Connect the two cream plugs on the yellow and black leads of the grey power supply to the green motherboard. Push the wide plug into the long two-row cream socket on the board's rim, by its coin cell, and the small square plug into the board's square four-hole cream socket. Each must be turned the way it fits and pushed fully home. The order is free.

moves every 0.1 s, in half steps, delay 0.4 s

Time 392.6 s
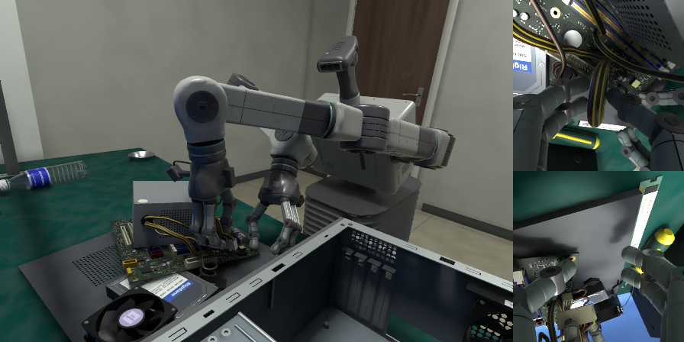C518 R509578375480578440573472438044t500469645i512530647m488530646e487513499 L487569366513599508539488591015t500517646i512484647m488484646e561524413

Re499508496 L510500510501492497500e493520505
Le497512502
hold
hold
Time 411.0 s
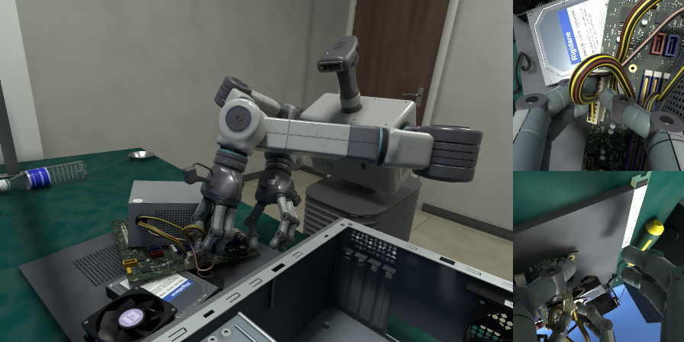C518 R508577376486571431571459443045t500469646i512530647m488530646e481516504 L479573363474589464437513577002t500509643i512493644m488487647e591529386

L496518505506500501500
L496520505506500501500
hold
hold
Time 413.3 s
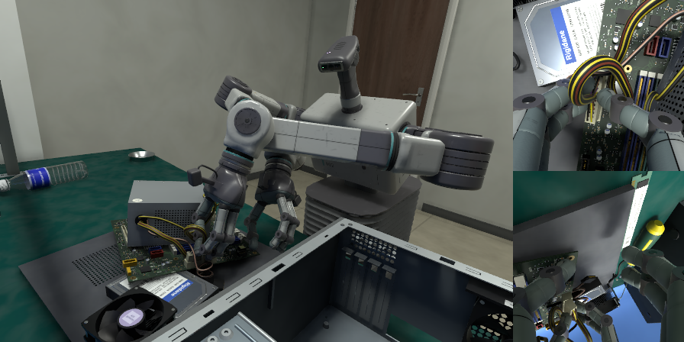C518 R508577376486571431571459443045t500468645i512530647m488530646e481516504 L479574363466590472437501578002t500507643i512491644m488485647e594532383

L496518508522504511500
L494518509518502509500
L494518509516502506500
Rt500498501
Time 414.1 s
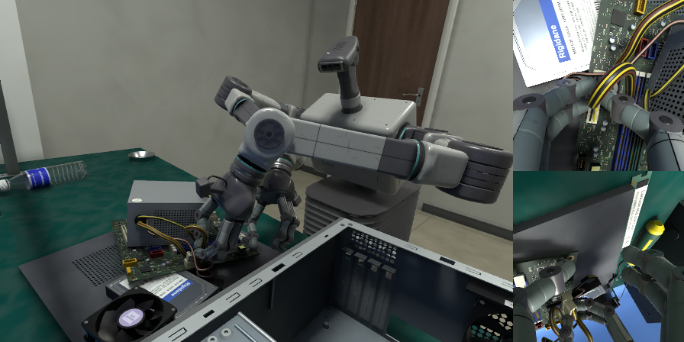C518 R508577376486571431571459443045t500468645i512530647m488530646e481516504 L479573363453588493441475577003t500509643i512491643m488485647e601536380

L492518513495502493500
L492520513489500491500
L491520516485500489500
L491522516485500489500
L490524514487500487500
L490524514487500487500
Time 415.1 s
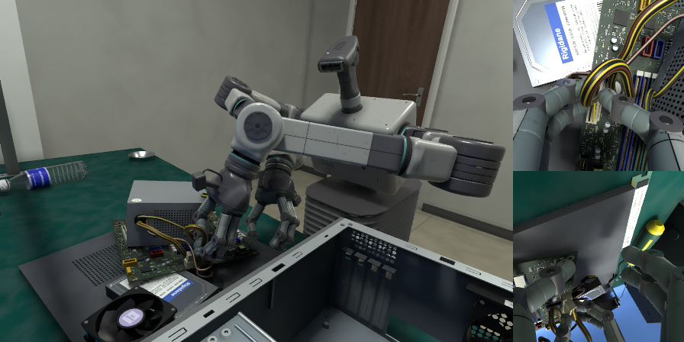C518 R508577376486571431571459443045t500468645i512530647m488530646e481516504 L479573363461590480439491578003t500508643i512491644m488486647e598533382

hold
Rt500498501
hold
hold
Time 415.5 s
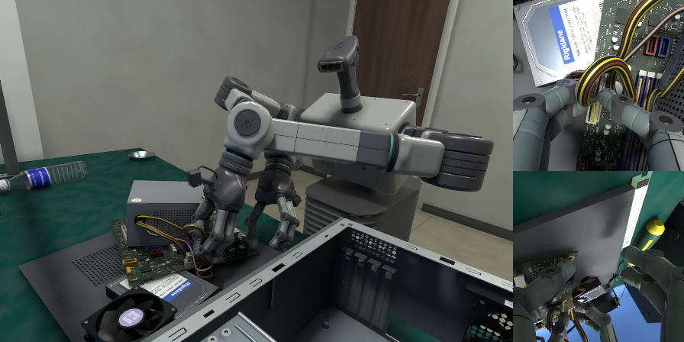C518 R508577376486571431571459443045t500468645i512530647m488530646e481516504 L479574364467590470437503578002t500508643i512491644m488486647e594532384

Lt500477486i500519492m500525488e489500505
Lt500475484i500520491m500526487e487480509
Li500521491m500527487e486466512
Lt500475484e489458515
Le485458517
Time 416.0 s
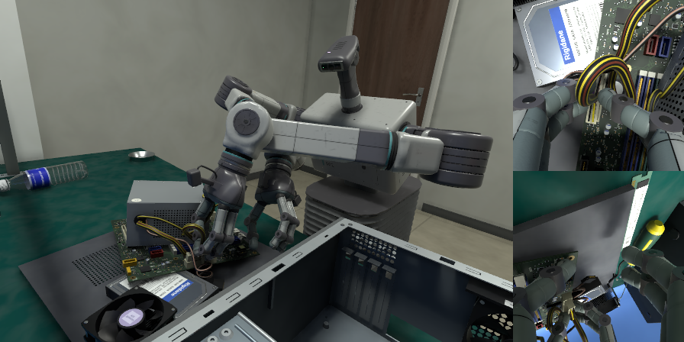C518 R508577376486571431571459443045t500469646i512530647m488530646e481516504 L479574364467589470437503578002t500508643i512491644m488486647e594531384

Le483456521
L494524509e482468520
L496526508e479490512
L496528508
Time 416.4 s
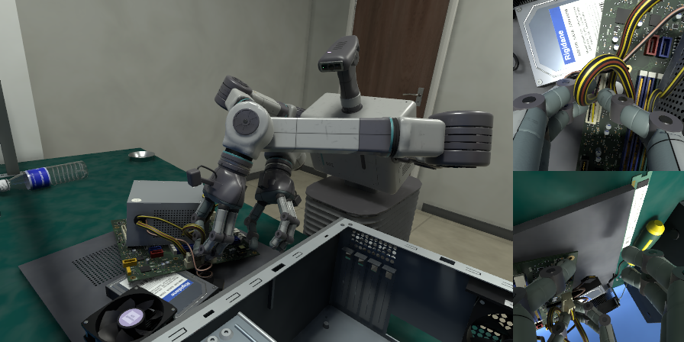C518 R508577376486571431571459443045t500469646i512530647m488530646e481516504 L479574364467589470437503578002t500507643i512491644m488486647e595523385

L496532508
Rt500498500 L494534509
L494538509
L494542509
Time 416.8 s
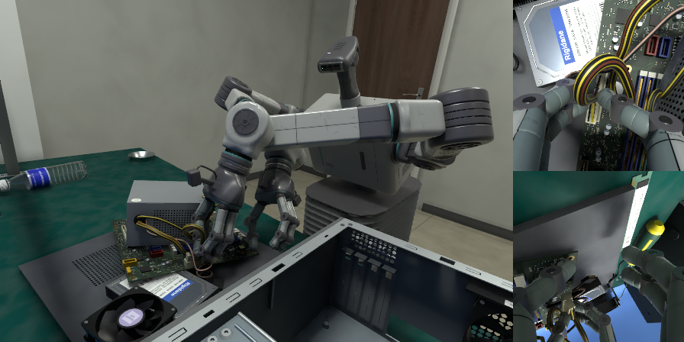C518 R508577376486571431571459443045t500468646i512530647m488530646e481516504 L479574364467589470437503578002t500507643i512491644m488486647e594514388

L494544509
L494548509
L493550507
L493552507
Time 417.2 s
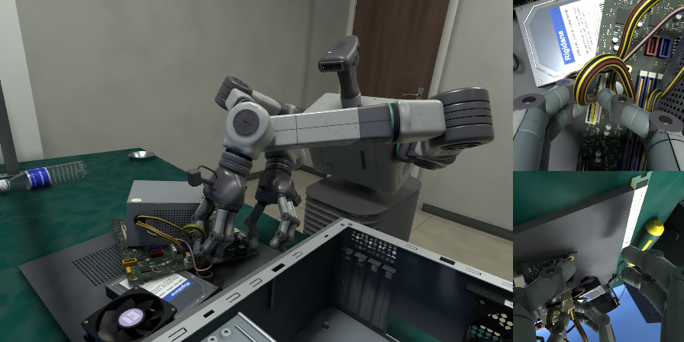C518 R508577376486571431571459443045t500468645i512530647m488530646e481516504 L479574364467589469437503578002t500507642i512491644m488486647e594514388

L493554507e481516504
Le480510506
hold
hold
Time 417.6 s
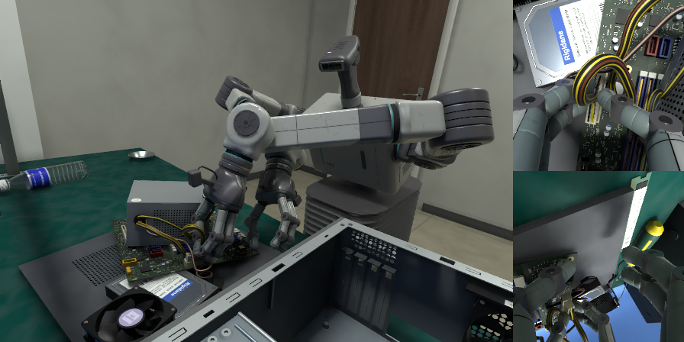C518 R509577376486571431571459443045t500468645i512530647m488530646e481516504 L478574364466589469437503578002t500507642i512491643m488486647e594515388

hold
hold
Rt500498501
hold
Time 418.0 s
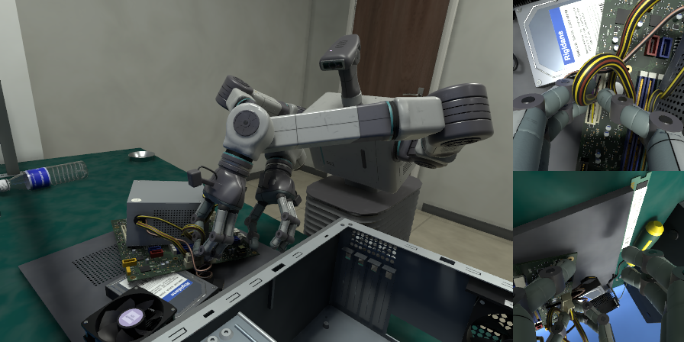C518 R508577376486571431571459443045t500469645i512530647m488530646e481516504 L478574364466589468437504578002t500507642i512490643m488486647e594513389

hold
L494554509505502494500
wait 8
R499502498496502501500t500492500i500505500m500505500
R501498497492506506500t500485499i500511500m500511500
R502494496485510510500t500477499i500516500m500516500
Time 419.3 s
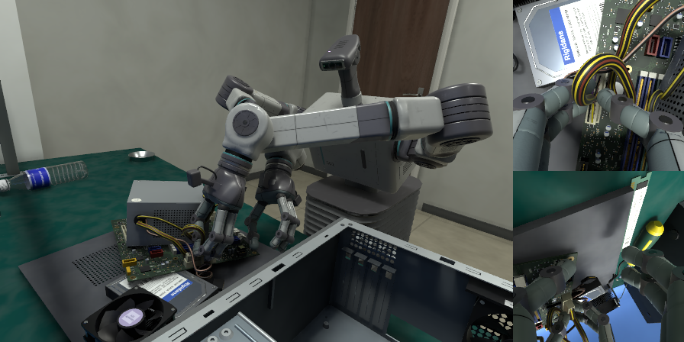C518 R508577376486571431571459443045t500469646i512530647m488530646e481516504 L478574364467589468437504578002t500507642i512490643m488486647e593513389

R504488495479512515500t500472498i500518500m500518500
R501484494477514516500t500472497i500517500m500517500
R497482492476514519500t500478497m500511500e509510484
R492482491478514517500t500491499e510506486
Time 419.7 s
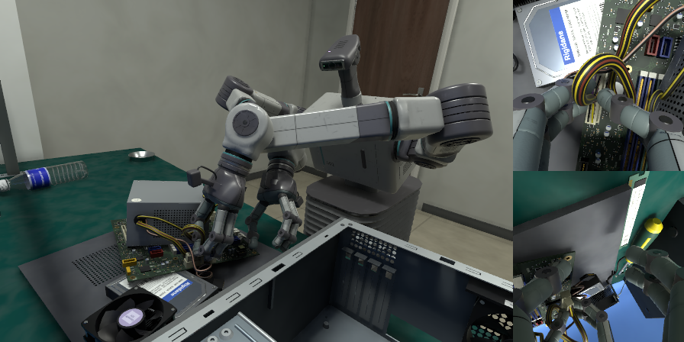C518 R509577376482568429571459443058t500461645i512537647m488537647e481516503 L478574364467589468437504578002t500507642i512490643m488486647e593513389

R490482490478514517500t500507502
R484484487477512516500t500512503
R479490483479512515500t500510502
R478492481480512514500t500506501
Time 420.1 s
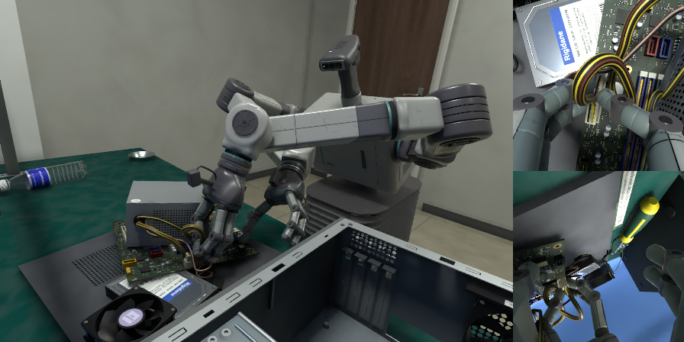C518 R509573374468553422571459443107t500430643i512555647m488555647e482518501 L478574364467589468437504578002t500507642i512490643m488486647e593513389

R478492481481512515500
R476492483485510513500
R477494484488506508500e511510485 L496554508505502494500
R477496484493504505500 L494554509504502492500
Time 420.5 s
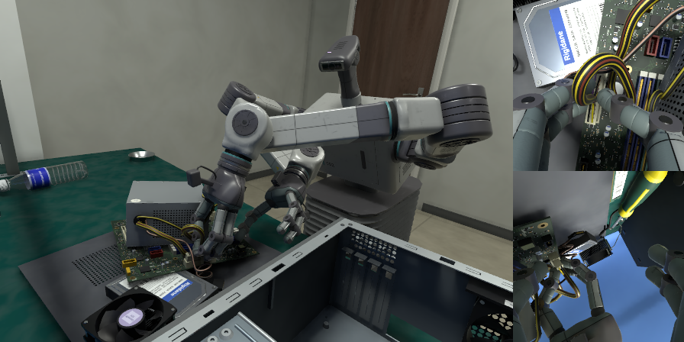C518 R506569371456537418570458443098t500441645i512556647m488556647e484521498 L478574364467589468437504578002t500507642i512490643m488486647e593513389

R479496483
R481500484498502501500 L495554511504500492500
R483500485 L495554511503500491500
R484500487 L495552511502502492500
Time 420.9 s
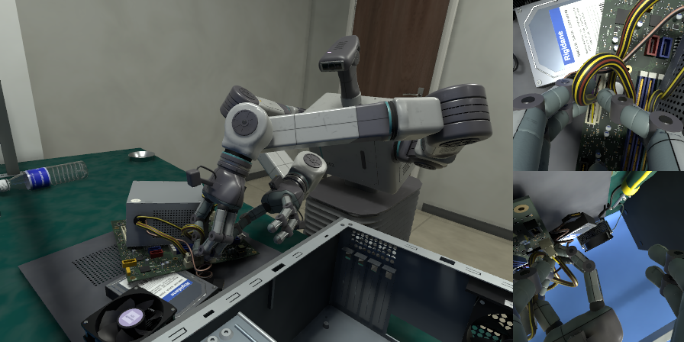C518 R501567368448525418570458443096t500443646i512556647m488556647e486524495 L478574364467589468437505578002t500507642i512490643m488486647e593513389

R485496489 L498552511502502492500
R489500491 L498552511502500492500
R492502496 L496552512500500490500
R496502498
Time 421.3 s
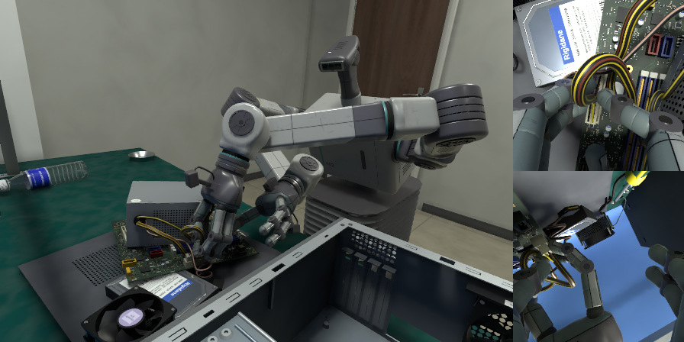C518 R498567364447524419570458442096t500443646i512556647m488556647e487525493 L478575364469589467437507577002t500507642i512491643m488486647e592513390

hold
hold
hold
hold
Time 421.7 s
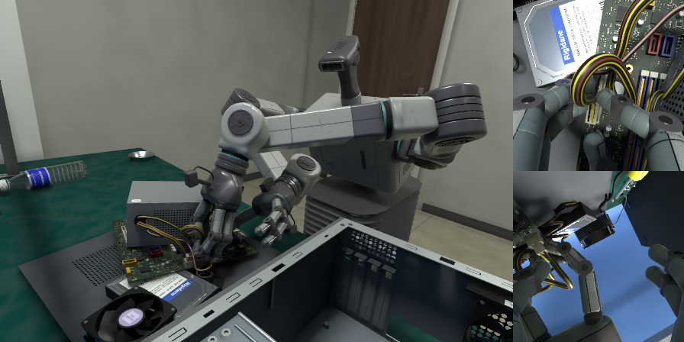C518 R497566363447524419570458442096t500443646i512556647m488556647e487526493 L478575364470589466437508578001t500507642i512490643m488486647e592513390

hold
R494504499
R492506498
R492506498
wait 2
R494502499
R493502497 L498550511504500492500
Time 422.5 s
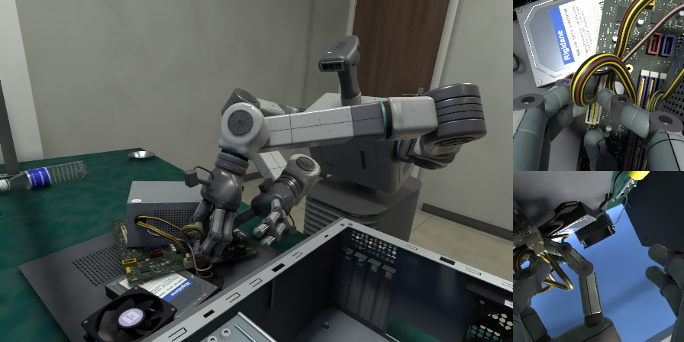C518 R496567362447524419570458442096t500443646i512556647m488556647e487526493 L478575364470589466437508578001t500507642i512490643m488486647e591513390

R491504494
R491504494 L497550509505500494500
R492504496
R493504497
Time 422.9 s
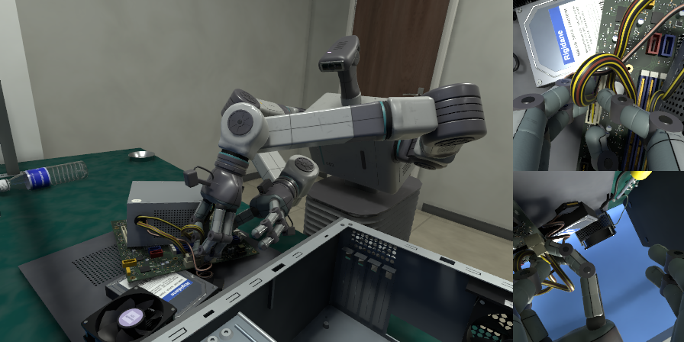C518 R495567362447524419570458442096t500443646i512556647m488556647e487526493 L478575364470589466437508578001t500507642i512490643m488486647e591513390

R494508499e504502495 L497550509505500494500
R494508499
R497510499
R496512501
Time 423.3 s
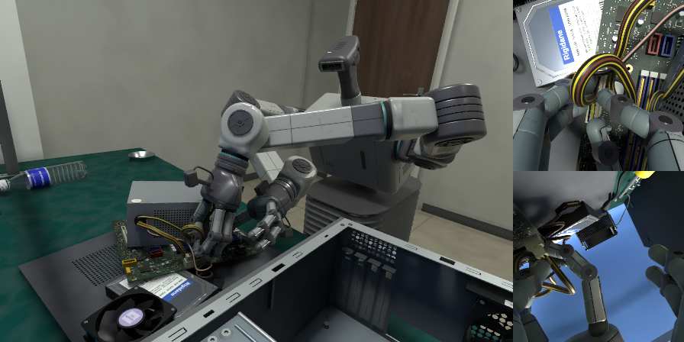C518 R494568361447524419570458442096t500443646i512556647m488556647e487527493 L478575364470589467437508578002t500507642i512490643m488486647e592513390

R496514501
R496516501t500499500
R496518501t500498500
R496520501t500497500
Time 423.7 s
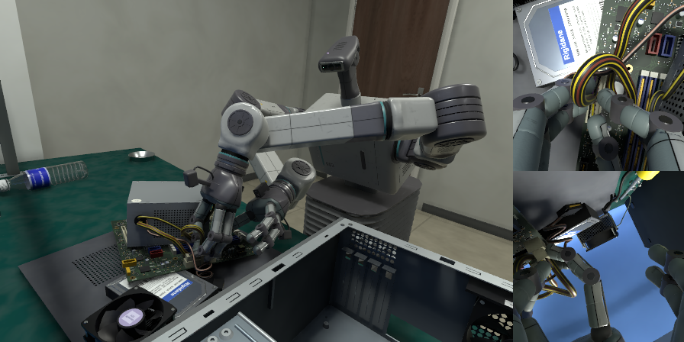C518 R494568361447523419570458442095t500444646i512556647m488556647e488527492 L478575364470589467437508577002t500507642i512490643m488486647e591514390

R496520501t500495500 L497550509
R496520498t500494499
R496520498t500493499
Rt500492499
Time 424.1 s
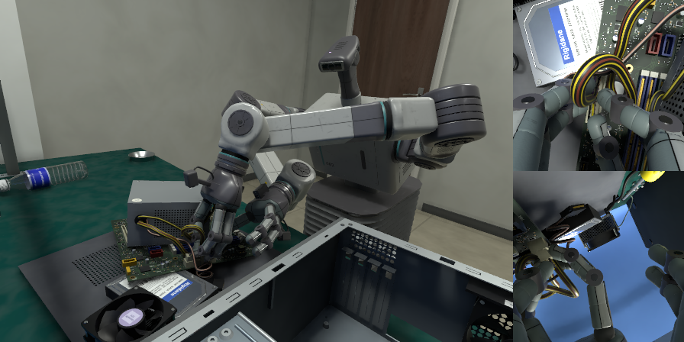C518 R493569361446523419570459442092t500446646i512556647m488556647e488527492 L478575364470589467437508578002t500507642i512490643m488486647e591514390

Rt500491499
Rt500490499
Rt500489499
Rt500488499
Rt500487499
Rt500487498 L497546509
Rt500487498 L497542507
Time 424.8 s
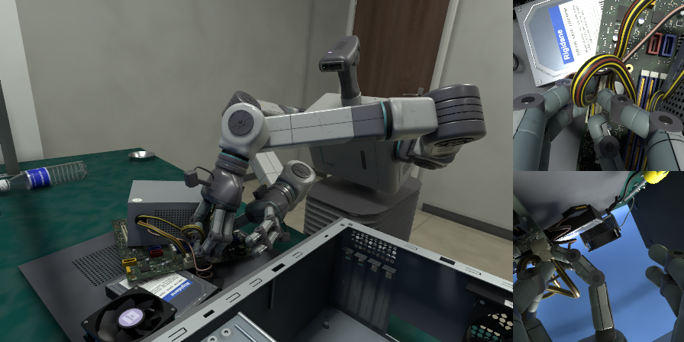C518 R493570361446523419571460442092t500447646i512556647m488556647e488528492 L478575364470589467437508578002t500507642i512490643m488486647e591514390

L499534506505502497500
Rt500487498 L498526504e497504502
L499518503504500499500
R496518501t500486498 L498510501t500476485
L500504500504502499500t500483491i500514495m500520491
Rt500485497 L499500498506502501500t500499499i500501500m500506497
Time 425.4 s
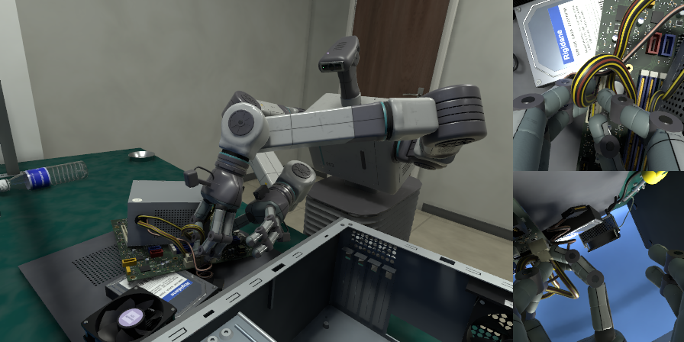C518 R493570361446523419571460442093t500445646i512556647m488556647e488528492 L478575364469589467438507578002t500507642i512491643m488486647e592514390

L501500497508502502500t500510502i500492502m500497499
Rt500485497 L503498498509502503500t500512503i500490503m500495500
L503498498509504503500t500512503i500488504m500495500
Rt500503501 L504492499509504503500t500510502i500494502m500497500
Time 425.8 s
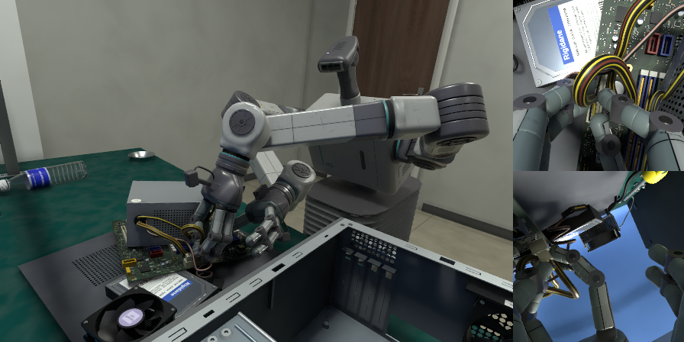C518 R493569361446523419571460442094t500445646i512556647m488556647e488527492 L478575364469590469438506579002t500508643i512491644m488486647e593513390

Rt500507502 L505486504513502501500t500508501i500499500m500499500
Rt500509502 L508484504514502500500
Rt500508501 L508488504513502498500
Rt500508501 L507492503509502499500t500501500
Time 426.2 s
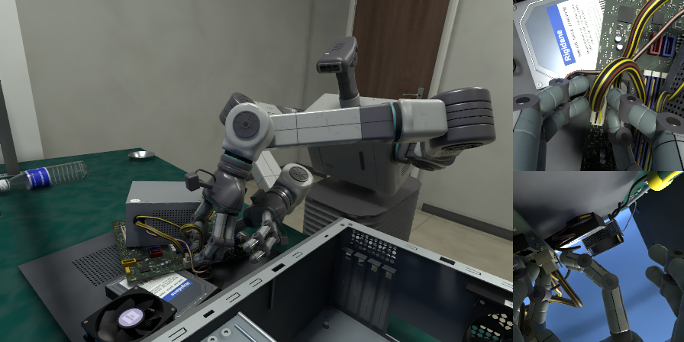C518 R492572360447524419570459442107t500432643i512556647m488556647e487528492 L479575363466591475440500580019t500518645i512482647m488482647e595514388

Rt500508501 L504496502t500497500
Rt500508501 L502500503502500499500t500496500
R503502501t500508501 Lt500496500
Rt500509501
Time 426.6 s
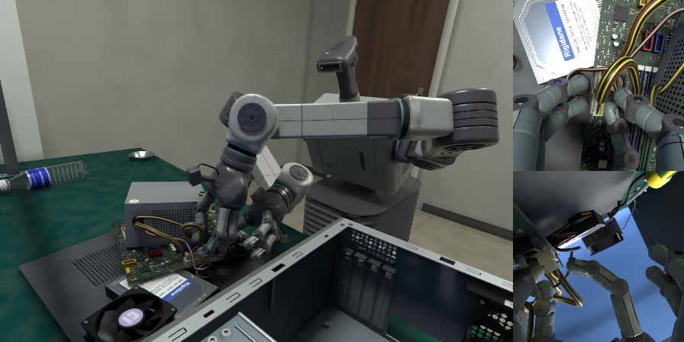C518 R492572361447524419570458442101t500438645i512556647m488556647e487528493 L480571363466593483441493580025t500524646i512482647m488482646e597514387

Rt500509501
Rt500510501
L501502502
Rt500510501
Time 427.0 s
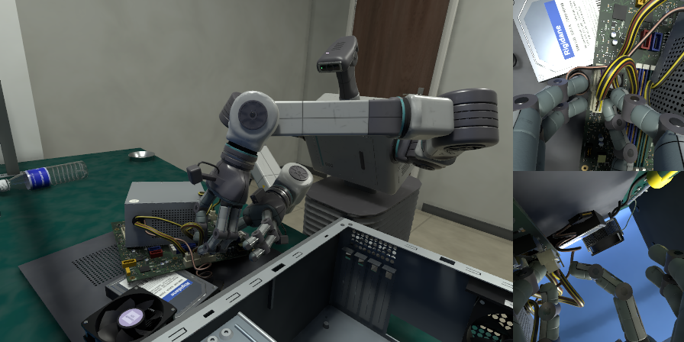C518 R492572361447524419570458442099t500440645i512556647m488556647e487528493 L480570364466593485441492580021t500520646i512482647m488482646e597514387

Rt500510501 L503504501
Rt500510501
Rt500510501 L503504501
Rt500511501
R506498498
hold
L501496502502500499500
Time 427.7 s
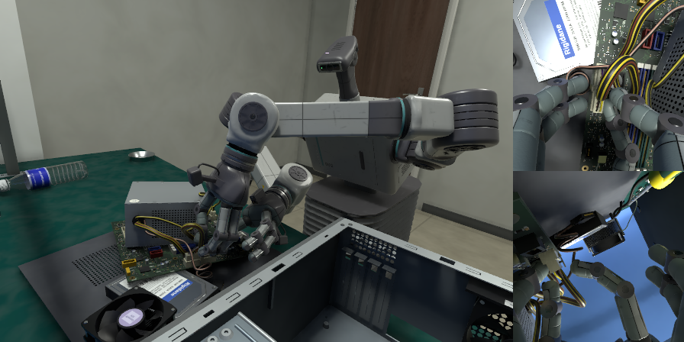C518 R492572361446524419570458442097t500441645i512556647m488556647e487528493 L481571363466593485441492580021t500520646i512482647m488482646e597514387

R506496501 L504490502503500498500
R506492505t500511501 L509480503507502495500
R506488508 L515468504508502494500
R511484512 L519452506510502493500e488488511
R519480516t500507501 L525442507509500492500
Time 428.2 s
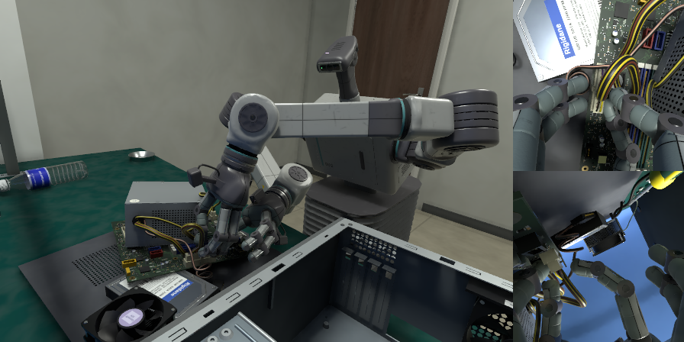C518 R492572361446524419570458441096t500442645i512556647m488556647e487528493 L481571363467593485441492580021t500520646i512482647m488482646e597514387

R532476522502498499500 L532430505508500490500
R545474527507498495500t500504501e507474500 L542424501508500490500
R553472534514500493500t500496500 L555426496506500491500
R555470542520500491500t500492499 L570438496502498492500
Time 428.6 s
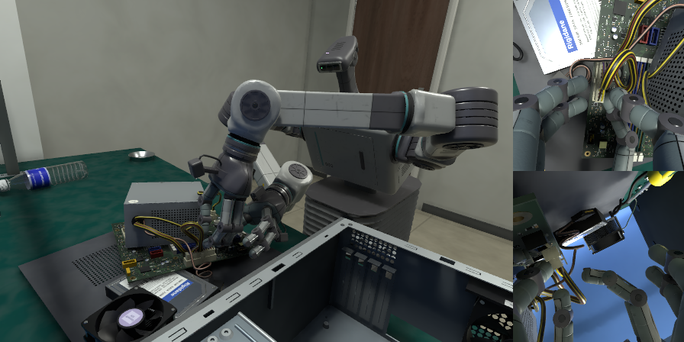C518 R492571363447524419570458442092t500447646i512556647m488556647e486527494 L483566364470595491442490581021t500519646i512482647m488482646e597513388

R541474552525500490500 L580454496500498493500
R515474567530498487500t500495499e483458539 L585466497500498493500e555486489
R493474582533498485500e472452555 L589470495499498491500e559488491
R485472588535498483500e470454562 L588468498499498491500e557502488
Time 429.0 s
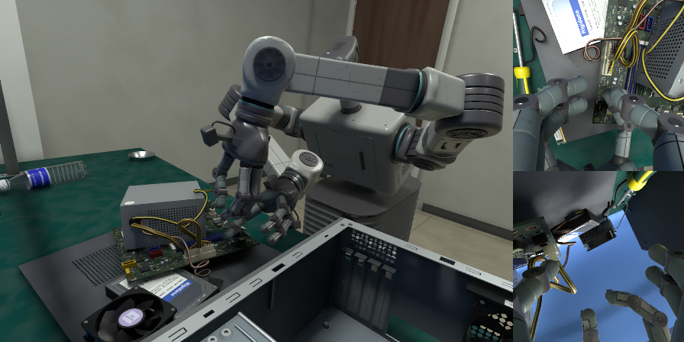C518 R501566368448529420569459440088t500451647i512556647m488556647e487521495 L492551364476597495441489580021t500519646i512482647m488482646e600507389

R482476590536498482500e473464563 L590470497499496491500e555518481
R481474588539498483500 L590470494498496494500
R481474588538498484500 L584470496498498494500
R482474590538498484500 L574472498498498494500
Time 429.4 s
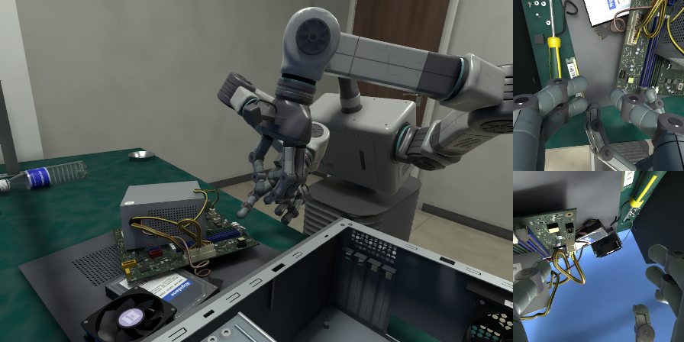C518 R505562381452549427567466434095t500443646i512556647m488556647e483511503 L509543362481598495439492579021t500519646i512482647m488482646e614503387

R479476590538500484500 L550480499
R478476588538500484500e489484544 L526490502499498496500
R481478578535500483500 L508496502501500497500
R485480563528498488500
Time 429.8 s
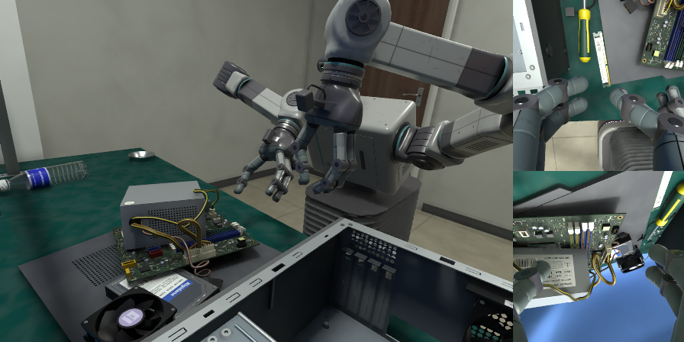C518 R502558399461571442565476428096t500443646i512556647m488556647e478503517 L527538361485599493437496578021t500519646i512482647m488482646e628506384

R492486542519500492500
R496494519
hold
R498498501500500500500
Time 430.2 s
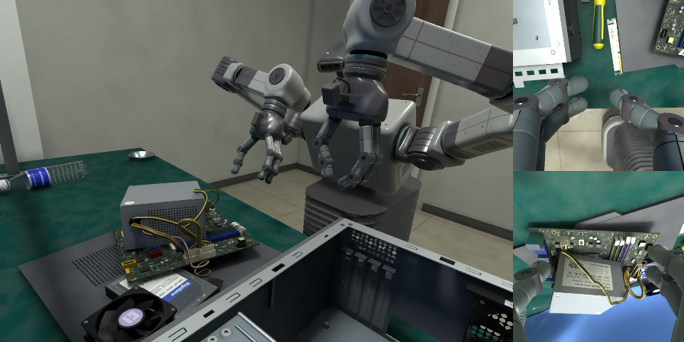C518 R498554417470587461564488424096t500443646i512556647m488556647e475500528 L534536361488599492437498577021t500519646i512482647m488482646e632506384

hold
hold
hold
hold
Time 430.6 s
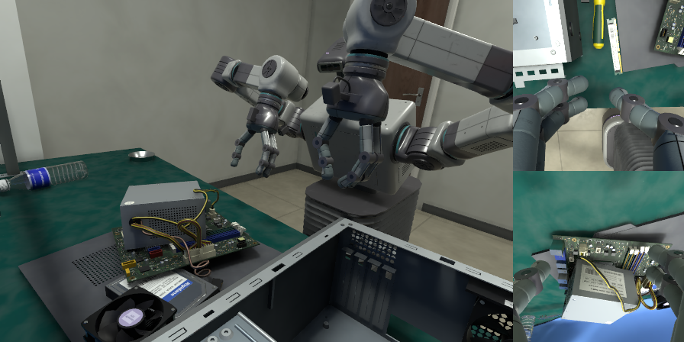C518 R497552422473591468563492423096t500443646i512556647m488556647e474499530 L534535360488599493437498577021t500519646i512482647m488482646e632506384

R502494503 L499494506
L499492506
R502494503
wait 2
R498498501
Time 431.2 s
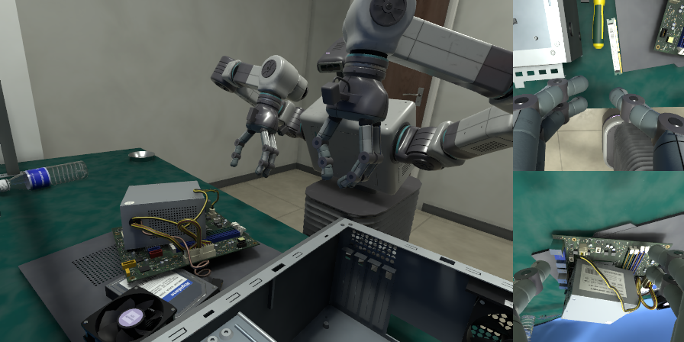C518 R497552422473591468564492423096t500443646i512556647m488556647e474499530 L534535361488599493437498578021t500519646i512482647m488482646e632506384

R486494500498502497500
R467490498495504493500
R439484496490508490500
R415480493487512485500e476526526
R402480487485514481500e477528523 Le491496501
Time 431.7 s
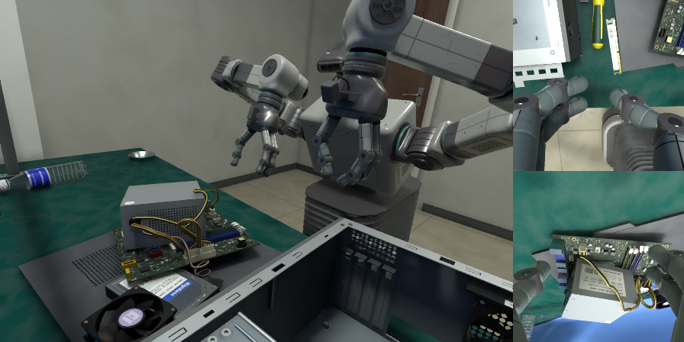C518 R497552422473591468564492423096t500443646i512556647m488556647e474499530 L534535361488599493437498578021t500519646i512482647m488482646e632506384

R397482481484514480500e479532515
R398488471484514480500e482534502
R402500463485514481500e486538483
R404506452486514483500e492538467
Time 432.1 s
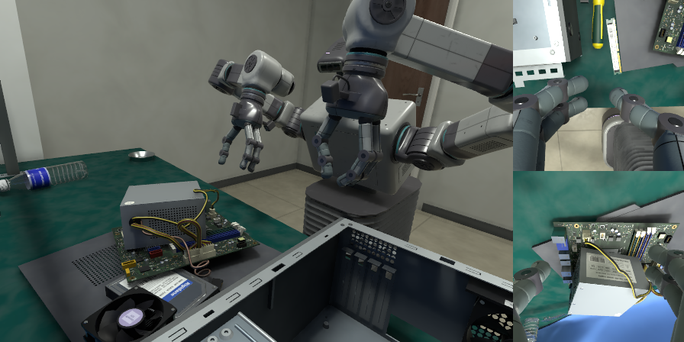C518 R486549420478591465559483421096t500443646i512556647m488556647e471503534 L534535361488599493437498578021t500519646i512482647m488482646e632506384

R409512449486512483500e496538459
R421520452488510486500e499538457
R432522457489510491500e503532454
R453524464491506494500
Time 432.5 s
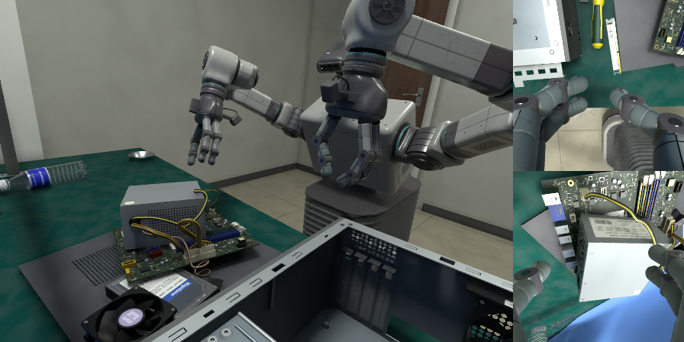C518 R466548414487589457547467418096t500443646i512556647m488556647e467509536 L534535361488599493437498578021t500519646i512482647m488482646e632505384

R469528473495504496500
R481524479
R489514488
R495504496
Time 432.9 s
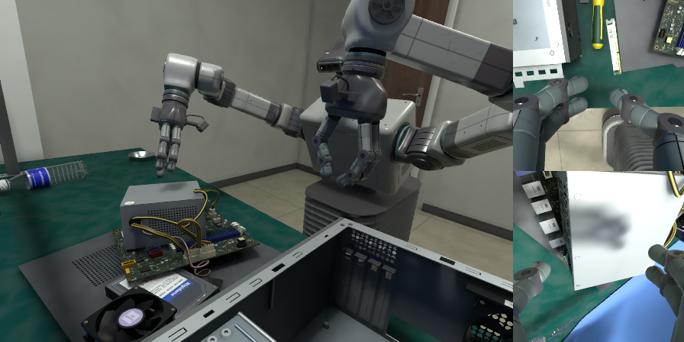C518 R449552404493587450536456418096t500443646i512556647m488556647e467515528 L534535361488599493437498578021t500519646i512482647m488482646e632505384

R498498501
hold
hold
hold
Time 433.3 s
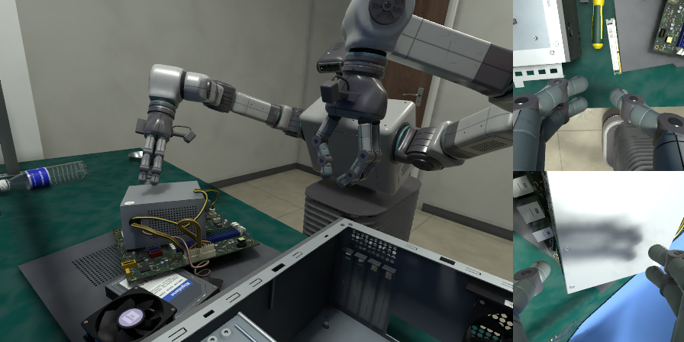C518 R444557399494586449534454418096t500443646i512556647m488556647e468519523 L534535361488599493437498578021t500519646i512482647m488482646e632505384

hold
R502496503
hold
R502496503
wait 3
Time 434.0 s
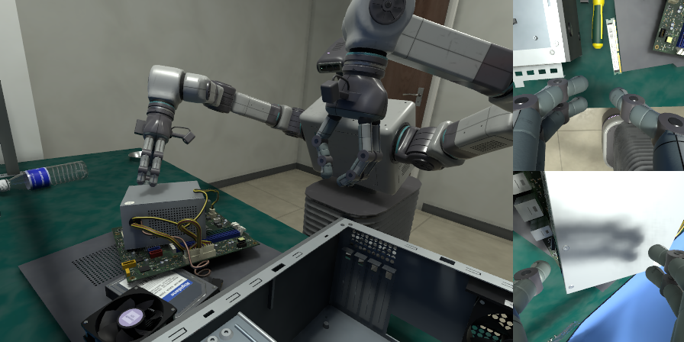C518 R443557398493586449534454418096t500443646i512556647m488556647e468519523 L534535361488599493437498577021t500519646i512482647m488482646e632505384

R502498499
R502496496
R504496492
R504496492
R503498491
R503496491
R503496491
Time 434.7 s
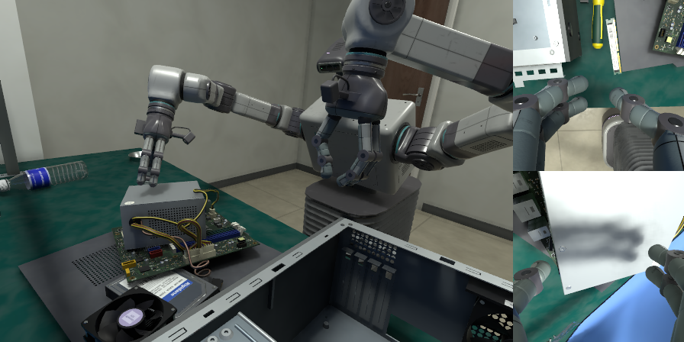C518 R444557397494586449534454418096t500443646i512556647m488556647e468519523 L534535361488599493437498578021t500519646i512482647m488482646e632505384

R504496492
R503496491
R505496489t500504501
R505498487t500506501
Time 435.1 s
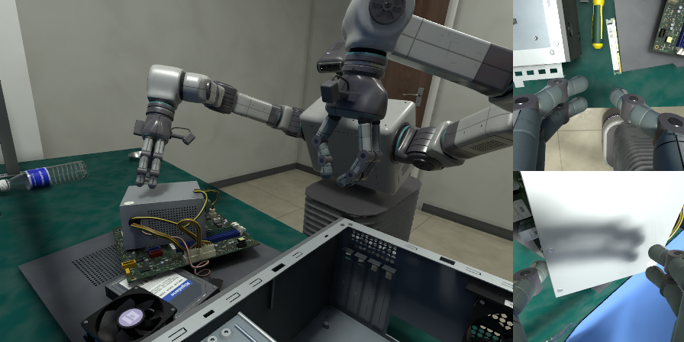C518 R444557395493586449534454418097t500442645i512556647m488556647e469519520 L534535361488599493437498578021t500519646i512482647m488482646e632505384

R506498488t500507501
R506496488t500508501
R508496487t500509501
R510496486t500510501
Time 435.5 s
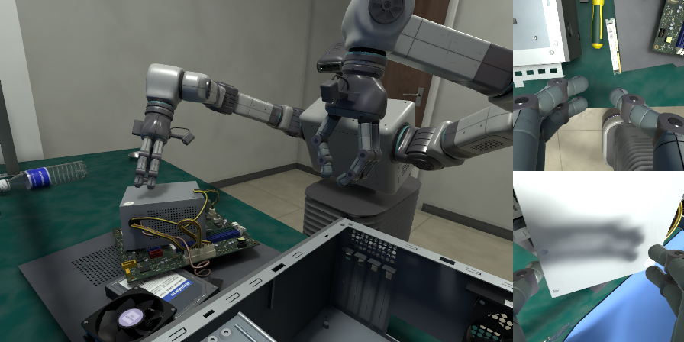C518 R444557393493586449534454418101t500438645i512556647m488556647e470519517 L534535361488599493437498578021t500519646i512482647m488482646e632505384

R508496487
R508496487t500510502
R508498487t500510502
R508498487
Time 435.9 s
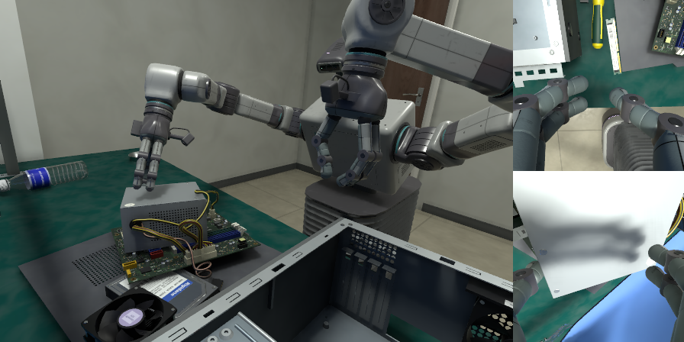C518 R444557391493586449534454418100t500439645i512556647m488556647e472519515 L534535361488599493437498577021t500519646i512482647m488482646e632505384

R508498490t500509501
hold
hold
hold
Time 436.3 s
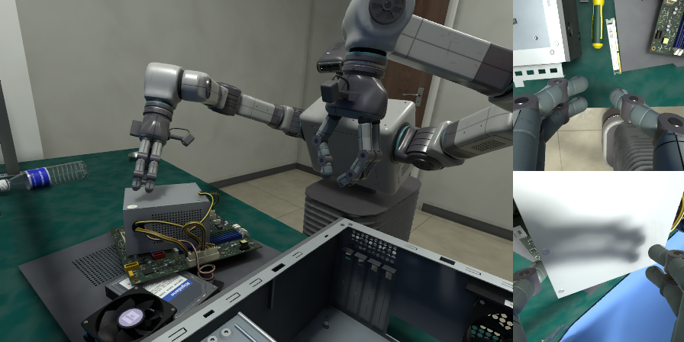C518 R445556389493586449534454418096t500443646i512556647m488556647e473520512 L534535361488599493437498577021t500519646i512482647m488482646e632505384

Rt500505501
Rt500504501
Rt500503501
Rt500502500 L502496503
